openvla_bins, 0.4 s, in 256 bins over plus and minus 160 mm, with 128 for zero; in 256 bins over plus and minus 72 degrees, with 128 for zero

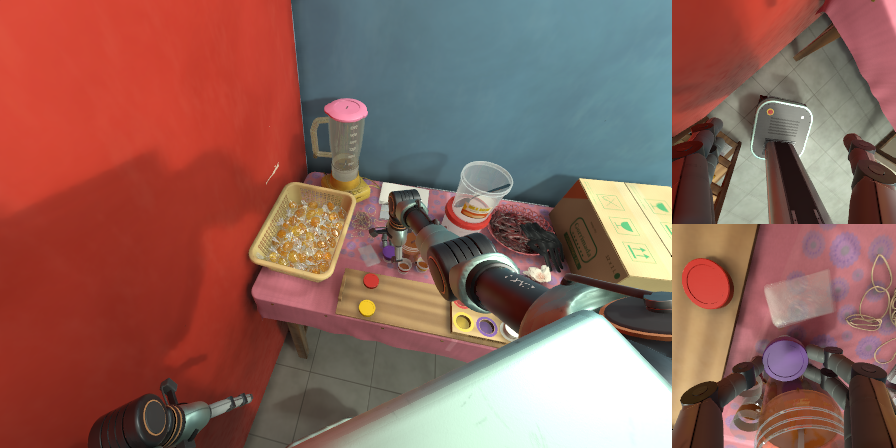R 179 89 975, 0 61 79, -18 -78 60, 40, tips 0 -28 144, 12 30 146, -12 27 145. L -249 404 615, 15 51 85, 83 -53 17, 126, tips 0 75 145, 12 -74 147, -12 -74 147. Base. Camera 863, 0 -62 -78

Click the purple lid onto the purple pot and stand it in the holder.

124 103 95 128 128 128 49 128 128 128 128 128 128 128 128 128 128 127 129 128 128 128 255 128 128 128 128 128 128 128 128 128 128 128 128
